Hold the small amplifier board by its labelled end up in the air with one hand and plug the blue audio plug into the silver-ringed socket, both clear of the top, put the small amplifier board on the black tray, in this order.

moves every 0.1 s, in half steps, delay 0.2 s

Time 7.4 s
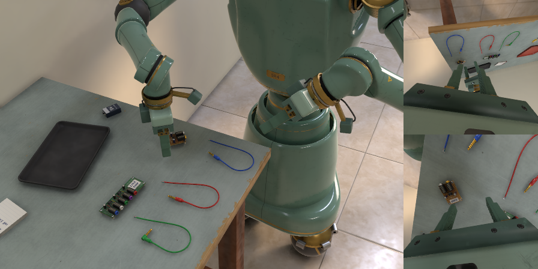C541 R467696465500600500516500401068e450644534 L529668444430570512448461424036e627666454

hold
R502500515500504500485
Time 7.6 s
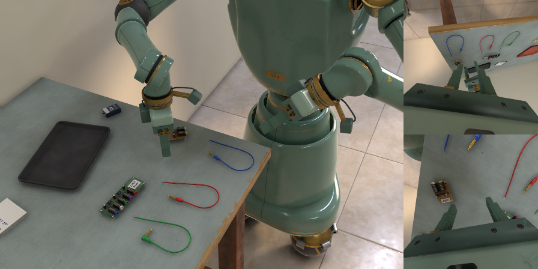C541 R467696465500600500516500401068e450645534 L529668444430570512448461424036e627666454

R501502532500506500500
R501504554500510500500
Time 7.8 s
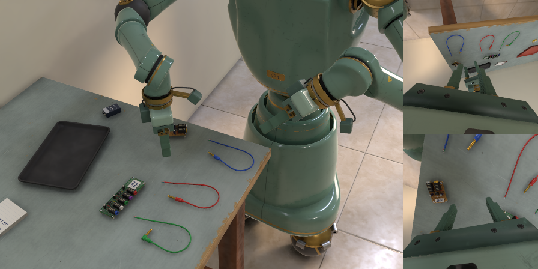C541 R467696465500600500516500401068e450645534 L529668444430570512448461424036e627666454

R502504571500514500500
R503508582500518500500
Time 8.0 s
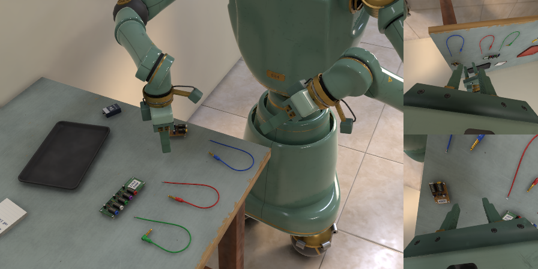C541 R467696468500600500514500401053e448645536 L529668444430570512448461424036e627666454

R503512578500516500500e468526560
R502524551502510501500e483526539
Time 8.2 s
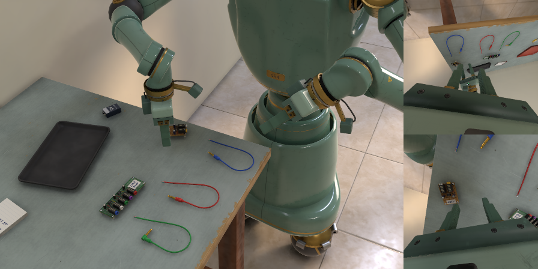C541 R467697475500600500509500400053e443647542 L529668444430570512448461424036e627666454

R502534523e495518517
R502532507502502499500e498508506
